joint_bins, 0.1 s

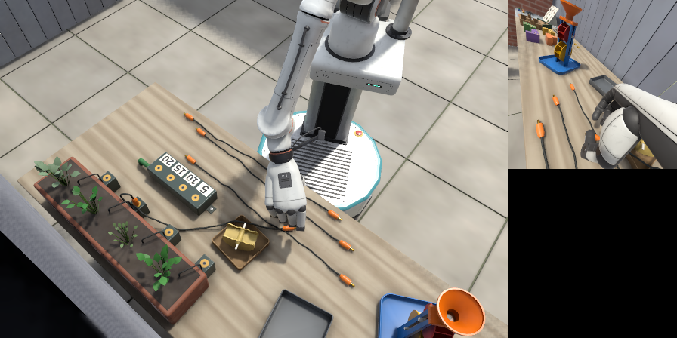R joints 17 40 108 -81 -35 80, 667 -32 69, 0 24 -97, 96 26 6, 13, tips 24 42 155, 24 91 157, 9 61 105, -14 57 94, -30 55 84. Torso joints 585. Base. Camera 1199 -40 1086, -53 -13 -83, -26 96 1

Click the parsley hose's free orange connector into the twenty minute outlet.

127 130 125 122 129 121 25 128 128 128 128 128 128 128 128 128 128 128 128 128 128 128 128 128 128 128
